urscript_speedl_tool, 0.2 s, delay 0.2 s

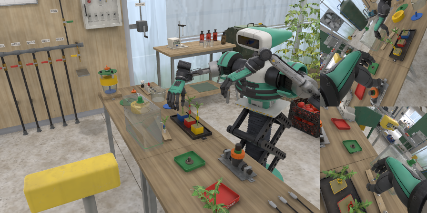R 76 579 1254, 4 100 -9, -53 -5 -84, 47, tips 15 16 124, 21 78 125, 4 78 125, -12 78 121, -27 80 109. L 314 464 1106, -6 100 -4, 98 5 -19, 58, tips 15 -10 124, 21 -83 126, 4 -83 126, -12 -84 122, -28 -85 109. Base. Camera 743, -2 42 91, 100 5 0

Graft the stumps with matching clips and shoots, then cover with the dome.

speedl(in_tool([-0.116, 0.029, 0.041, -0.10, 0.05, 0.66]), a=5) # right
rq_move(131) # right
set_thumb([0.000, 0.000, 0.000]) # right
set_index([0.000, 0.000, 0.000]) # right
set_middle([0.000, 0.000, 0.000]) # right
set_ring([0.000, 0.000, 0.000]) # right
set_little([0.000, 0.000, 0.000]) # right
speedl(in_tool([0.000, 0.000, 0.000, 0.00, 0.00, 0.00]), a=5) # left
rq_move(102) # left
set_thumb([0.000, 0.000, 0.000]) # left
set_index([0.000, 0.000, 0.000]) # left
set_middle([0.000, 0.000, 0.000]) # left
set_ring([0.000, 0.000, 0.000]) # left
set_little([0.000, 0.000, 0.000]) # left
set_base([0.000, 0.000, 0.00])
